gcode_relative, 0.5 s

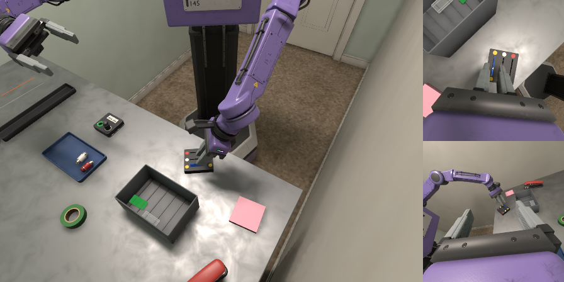R 489 -367 1104, 37 90 -23, 87 -42 -25, 94. L 623 -39 843, 2 -46 -89, -100 -5 0, 20. Camera 1022 9 1443, -61 -3 -80, 0 100 -4

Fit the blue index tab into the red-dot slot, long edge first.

T2 G91 G1 X0.7 Y-8.7 Z-17.1
